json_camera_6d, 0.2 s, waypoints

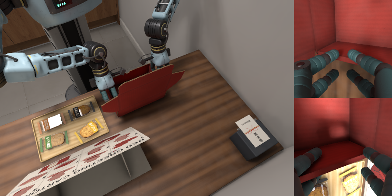R -151 11 797, 14 78 61, 42 51 -75, 62, tips 18 -40 131, 19 38 131, -19 38 131, -19 -42 131. L 65 -94 845, 14 73 67, -44 -57 70, 12, tips 19 15 131, 19 -14 131, -19 -14 131, -19 14 131. Base. Camera 774, 3 -50 -87
{"right": {"position": [-0.151, 0.011, 0.797], "rotation": [0.898, -0.360, 0.255, 0.417, 0.507, -0.754], "gripper": 0.062, "thumb": [0.018, -0.040, 0.131], "index": [0.019, 0.038, 0.131], "middle": [-0.019, 0.038, 0.131], "ring": [-0.019, -0.042, 0.131]}, "left": {"position": [0.065, -0.094, 0.845], "rotation": [-0.889, 0.390, -0.239, -0.436, -0.566, 0.700], "gripper": 0.012, "thumb": [0.019, 0.015, 0.131], "index": [0.019, -0.014, 0.131], "middle": [-0.019, -0.014, 0.131], "ring": [-0.019, 0.014, 0.131]}, "base": [0.000, 0.000, 0.000]}

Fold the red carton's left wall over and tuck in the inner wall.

{"right": {"position": [-0.188, -0.022, 0.768], "rotation": [0.893, -0.375, 0.247, 0.448, 0.702, -0.554], "gripper": 0.062, "thumb": [0.018, -0.040, 0.131], "index": [0.019, 0.039, 0.131], "middle": [-0.019, 0.040, 0.131], "ring": [-0.019, -0.039, 0.131]}, "left": {"position": [0.091, -0.147, 0.825], "rotation": [-0.893, 0.374, -0.249, -0.449, -0.714, 0.537], "gripper": 0.011, "thumb": [0.019, 0.014, 0.131], "index": [0.019, -0.014, 0.131], "middle": [-0.019, -0.015, 0.131], "ring": [-0.019, 0.015, 0.131]}, "base": [0.000, 0.000, 0.000]}
